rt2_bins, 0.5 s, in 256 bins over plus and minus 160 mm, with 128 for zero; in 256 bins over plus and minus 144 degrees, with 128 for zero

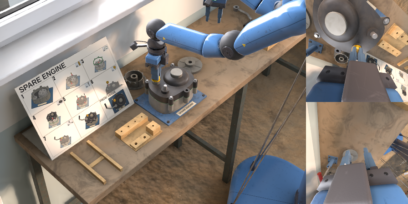R 440 -355 187, 0 0 -100, -100 0 0, 41. L 602 17 136, 0 0 -100, 18 98 0, 7. Base. Camera 245 1430 1402, 18 -70 -70, -97 -25 0

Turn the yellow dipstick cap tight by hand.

0 128 128 128 128 128 128 145 128 128 128 128 128 128 153 128 128 128
